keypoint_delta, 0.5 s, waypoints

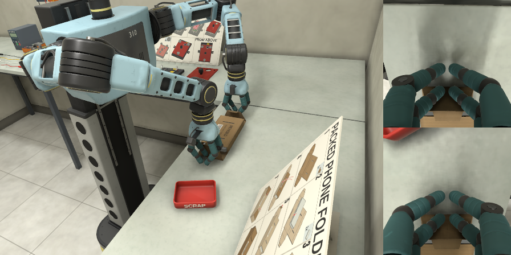R -9 549 666, 0 100 0, -90 0 44, 4, tips 19 -10 131, 19 10 131, -19 11 131, -19 -11 132. L 116 549 920, 0 100 0, 90 0 -44, 3, tips 18 10 131, 19 -10 131, -19 -11 132, -19 10 131. Base. Camera 572, -5 55 83, 100 10 0

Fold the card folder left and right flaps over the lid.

R503508509492500492500500488i500500501m500499500r500501500 L495508492510500508502500512t500500500i500500500m500501500r500500500 B500500500
